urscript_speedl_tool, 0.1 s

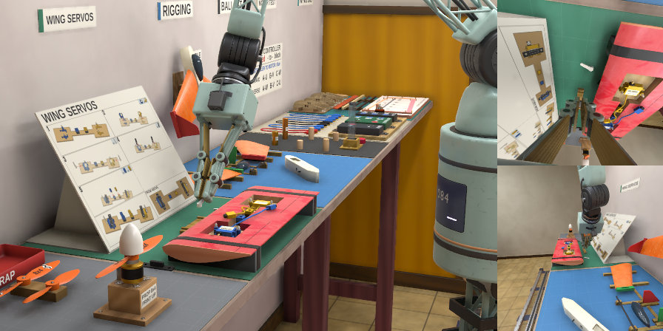R -92 438 1598, -21 80 -56, 93 -1 -36, 5. Base. Camera 504, 0 23 97, 100 0 0

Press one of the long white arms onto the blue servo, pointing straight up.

speedl(in_tool([-0.066, 0.020, -0.039, -0.05, 0.48, 0.01]), a=5)
rq_move(255)
set_base([0.000, 0.000, 0.00])
